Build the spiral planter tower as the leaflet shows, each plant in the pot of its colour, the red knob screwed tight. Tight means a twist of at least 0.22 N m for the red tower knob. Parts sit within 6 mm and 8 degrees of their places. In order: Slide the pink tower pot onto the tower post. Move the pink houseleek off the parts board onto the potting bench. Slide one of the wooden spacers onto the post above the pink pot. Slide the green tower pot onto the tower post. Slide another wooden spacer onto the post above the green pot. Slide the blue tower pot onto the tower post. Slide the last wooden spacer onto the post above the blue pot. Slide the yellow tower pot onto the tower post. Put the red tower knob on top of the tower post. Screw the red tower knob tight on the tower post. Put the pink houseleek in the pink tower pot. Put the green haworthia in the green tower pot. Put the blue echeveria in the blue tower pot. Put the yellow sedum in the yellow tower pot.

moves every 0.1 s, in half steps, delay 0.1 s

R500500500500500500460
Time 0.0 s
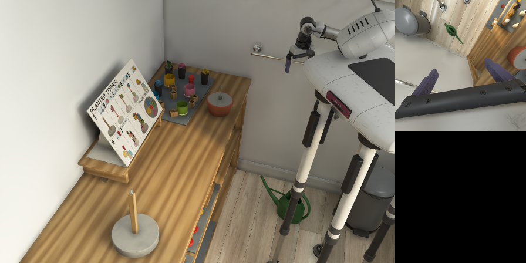C541 R638780693500600500407500463110e725743673

R498500501498504499460
R491502502494510498460
R484502504490518497500
R477504506487526496460
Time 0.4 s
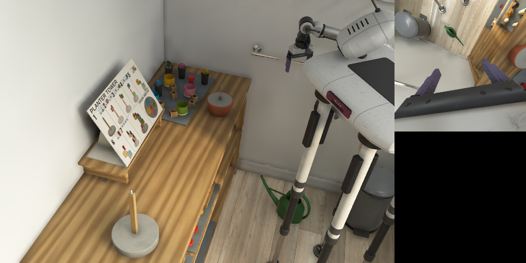C541 R637780693501600497406500467091e724743674

R472502508484532497460e470486522
R470504508484534497460e471504533
R470504508484532499460e473510534
R469504505484532499467e478504525
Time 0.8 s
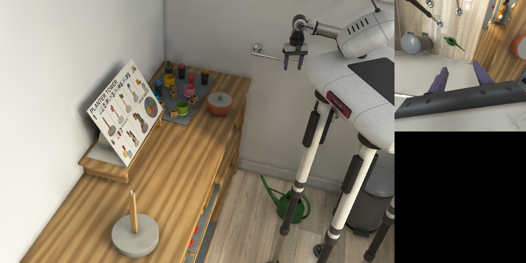C541 R632781694502599486401500489052e718740679

R471502506483532501500e478496516
R471502506485530502500e482506518
R475502507487526502500e487518521
R482502505491518502500e491524522
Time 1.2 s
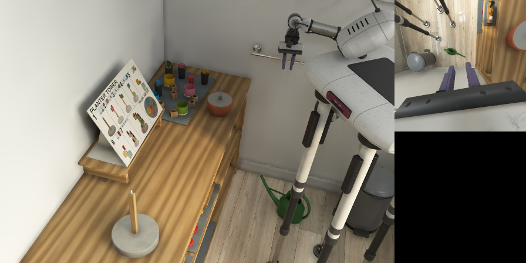C541 R625781695497597474401500512026e713741683

R491502503496510501500e496516513
R496502499498504501500e498508506
Re499504502
R500500500
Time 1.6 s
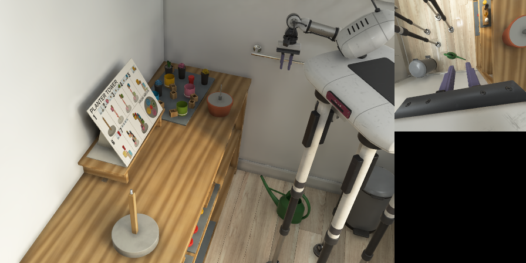C541 R623782696495596471402500518026e712744686

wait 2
B500501500
B503505500
B508511500
B514519500
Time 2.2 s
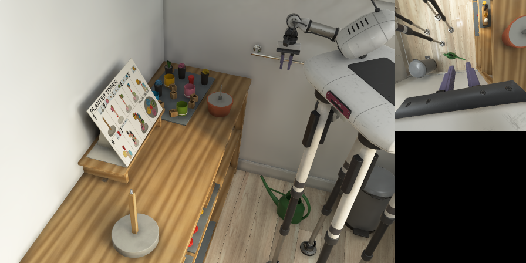C541 R623781696494596471402500518026e711745686

B519527500
B523533500
B525538500
B527540500
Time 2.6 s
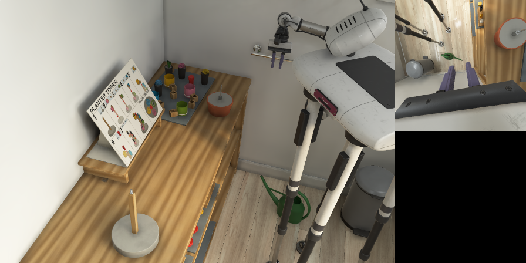C541 R611781699494596471402500518026e699745689

R500500500 B528540500
B527539500
B525537500
B522532500
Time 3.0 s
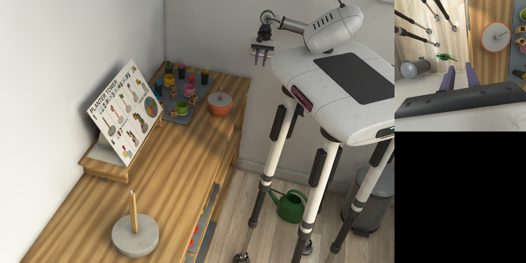C541 R591782703495596471402500518026e679745694

B518526500
B513519500
B508512500
B503505502
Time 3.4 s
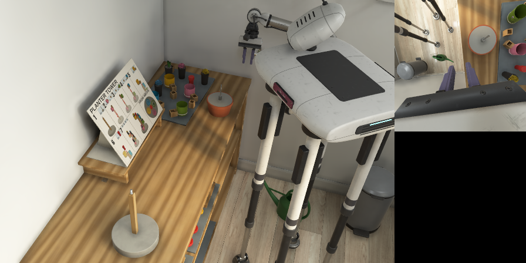C541 R577782707495596471402500518026e665745697

B500500511
B500499526
B500500542
B500501555
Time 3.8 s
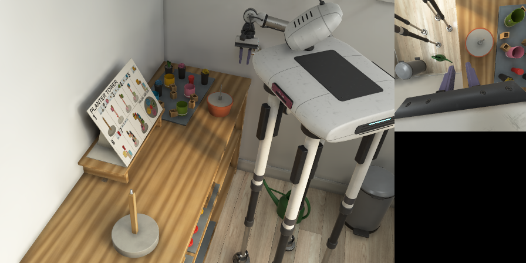C541 R572781705495596471401500515026e660745698

B500500565
B500500569
B500500569
B500500564
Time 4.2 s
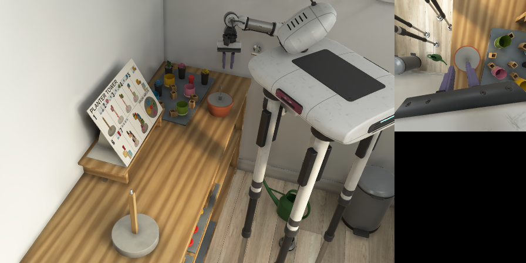C541 R550781691501596470400500497026e638745700

B500500555
B500500542
B500500527
hold
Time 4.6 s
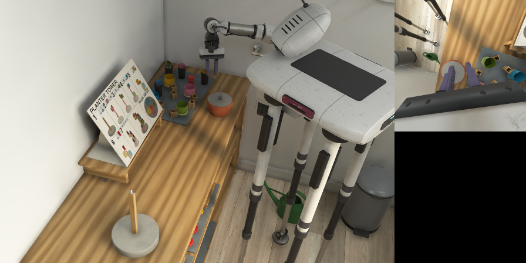C541 R532781676506596471402500481026e618745699

hold
hold
hold
hold
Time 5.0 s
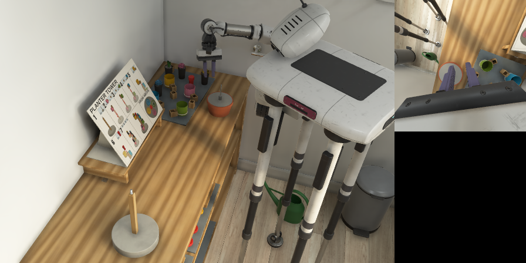C541 R530781674506596471402500479026e615745699

R493502502500508500500
R486506504500518500500
R477510506500528500500
R471510506500534500500e494506505
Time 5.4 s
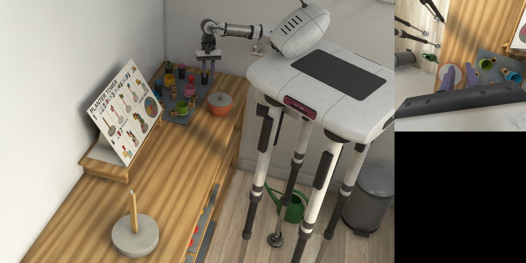C541 R529782674504596471401500485026e615744698

R469510507498538499500e490520512
R466512509498540499500e491516510
R466514510500540500500e490522512
R466512509499540502500e491520510
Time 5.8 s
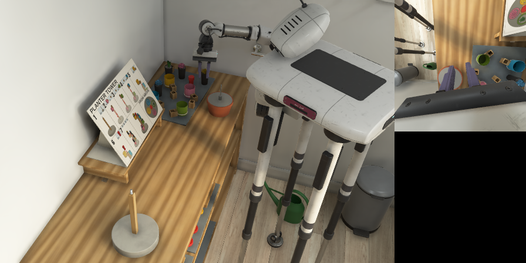C541 R522784675497595470401501512026e613746700

R467512511499540502500e494508505
R467512511500540500500e496494499
R468512509500540500500e490510505
R466512509499540502500e489518509
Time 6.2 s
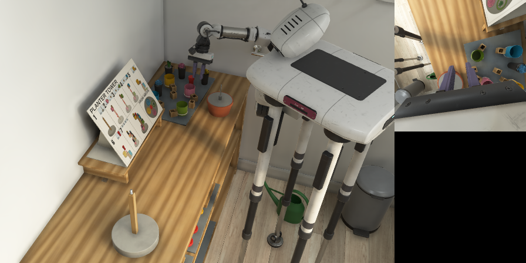C541 R515787677488595472408500540026e611748701

R467512513499540502500
R467512513499540502500
R467512511500540500500e492494500
R467512511500538500500e486510506
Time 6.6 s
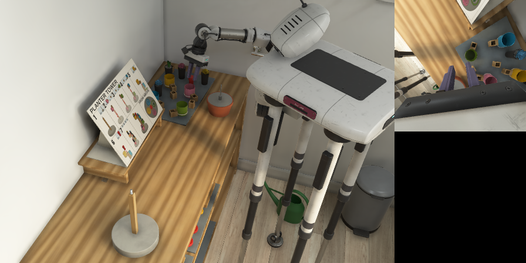C541 R508790679480595476424500565026e610749702

R467512513499538502500e486510506
R469512514499540502500
R471510514500540500500e487494500
R469510514502540501500e482506505
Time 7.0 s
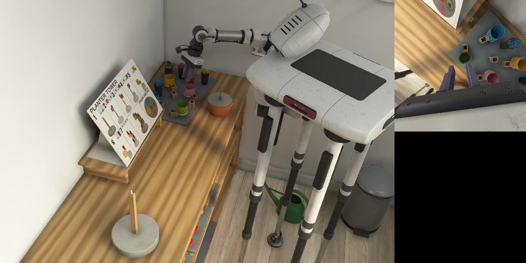C541 R501792682474595482445501584026e607750702

R467512513501540502500e480506504
R469512514499540502500
R471510514499540502500e477492499
R470510516500540500500e475506505
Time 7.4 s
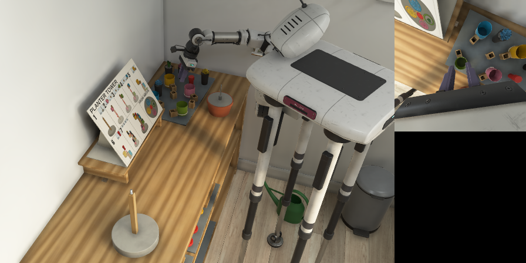C541 R495795685469595491471500596026e602750703

R470512518500540500500e474506505
R470510518500540500500e473496500
R472508517501540502500e472506504
R472508517501540502500e469512505
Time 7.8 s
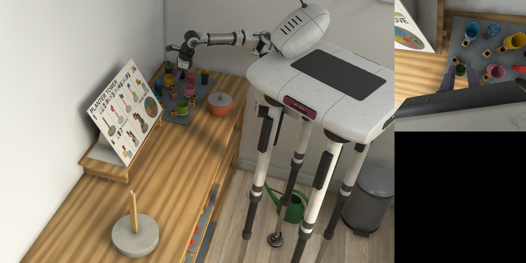C541 R488797688468595500500501600026e597750703

R471510519502540501500
R473510521500540500500
R473506521499538502500e468492497
R474504524502540501500e464510502
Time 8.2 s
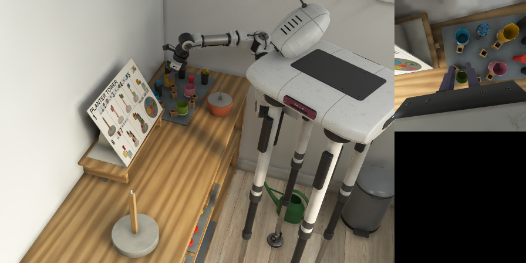C541 R482799691468594509529500596026e590750703

R477504522502540501500e462512501
R478502525502540501500
R481498528500540500500
R484494531500540500500
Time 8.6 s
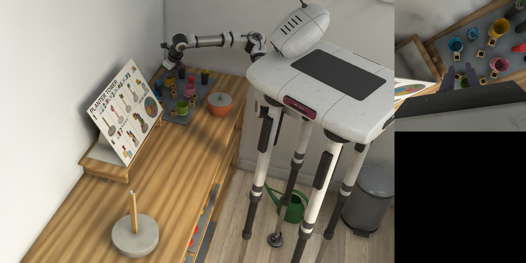C541 R477799696472594519555500583026e583751703

R490492533501538502500e475508499
R497490532502540501500e479516502
R501488532502540501500
R503486532502540501500
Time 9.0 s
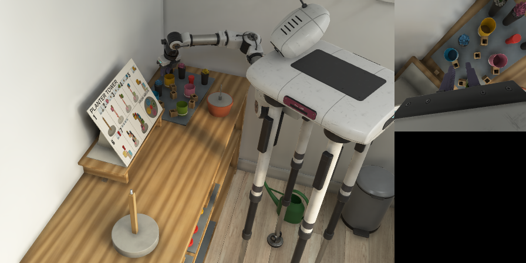C541 R475798703478594526577500564026e577751702

R507488533502540501500
R509490534500540500500
R509492534500540500500
R510496534502540501500
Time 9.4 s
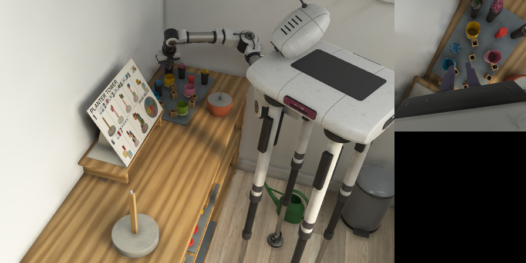C541 R476795710486594532592500539026e574748700

R515500534502540501500
R517502532502538501500
R520504529501538498500
R522504525501540498500
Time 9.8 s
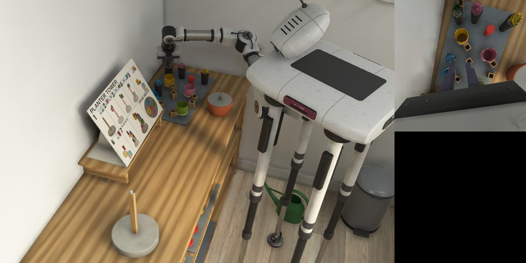C541 R478795717496594535599500511026e572747699

R524506524502540501500
R529508523502540501500
R530510519500540500500
R531512516500540500500
